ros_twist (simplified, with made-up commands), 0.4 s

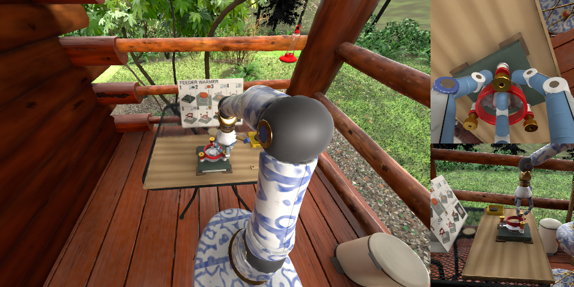R 450 8 846, 1 -1 -100, -43 90 -1, 31, tips 0 -24 146, 20 12 146, -20 12 146. Camera 19 137 1379, 67 -12 -73, -18 -98 0

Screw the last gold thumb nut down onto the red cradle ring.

twist: {linear: {x: 0.001, y: 0.000, z: -0.004}, angular: {x: -0.01, y: 0.00, z: 1.90}}
gripper: {position: 0.022}
thumb: {thumb_x: 0.000, thumb_y: 0.010, thumb_z: 0.000}
index: {index_x: -0.009, index_y: -0.004, index_z: 0.000}
middle: {middle_x: 0.010, middle_y: -0.005, middle_z: 0.000}
